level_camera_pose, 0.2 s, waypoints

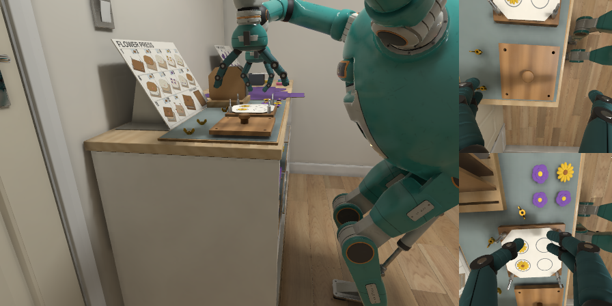R 99 122 1030, 0 100 1, 97 0 -23, 36, tips 0 -27 146, 12 26 147, -12 26 146. L 53 82 753, 3 100 9, 97 -1 -22, 126, tips 0 91 135, 12 -90 136, -12 -90 136. Base. Camera 1016, -1 34 94, 100 4 0
R525530508500600501597500477036t500500500i500500500m500500500 L513521438503600509597499478126t500500500i500500500m500500500 B500500500

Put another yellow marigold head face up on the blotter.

R530532521500600501597500477036 L513521438503600508597499478126i500501500
